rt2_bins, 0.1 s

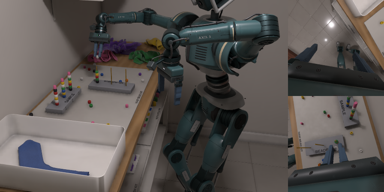R 478 -430 193, 31 41 -86, 81 -59 1, 16. L 427 309 279, 0 0 -100, 0 -100 0, 110. Base. Camera 939 1218 805, -37 -81 -46, -91 41 1

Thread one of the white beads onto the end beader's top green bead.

0 128 128 128 128 128 128 238 128 128 128 128 128 128 0 128 128 128
